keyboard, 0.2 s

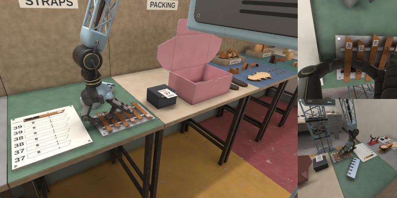R -172 472 642, 11 99 7, 84 -13 53, 19, tips 0 -23 158, 30 121 160, 0 20 160, -30 121 160. Base. Camera 496, 3 49 87, 100 -5 0

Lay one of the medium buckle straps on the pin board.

> f1
